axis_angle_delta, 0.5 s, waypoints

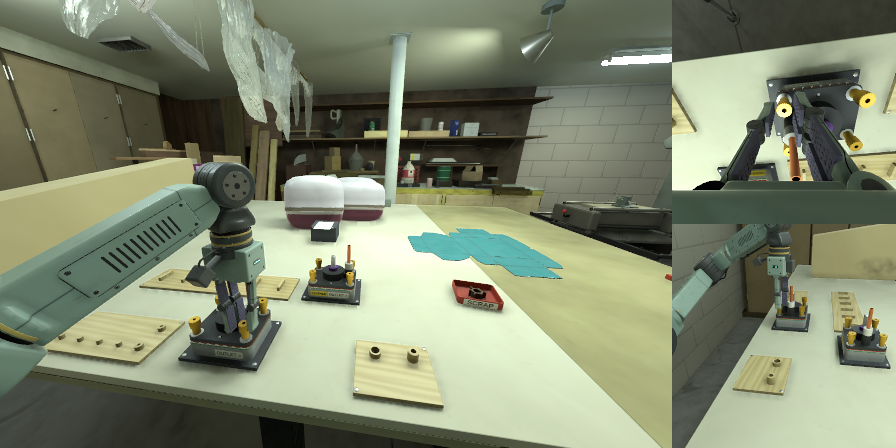R 630 -6 93, 0 0 -100, 60 80 0, 24. Base. Camera 243 -35 377, 89 -36 -28, -37 -93 0

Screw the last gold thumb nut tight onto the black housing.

position: -0.1 0.0 0.0; rotation: 0.00 0.00 1.00 56.4; gripper: 2.4
base: 0.0 0.0 0.0
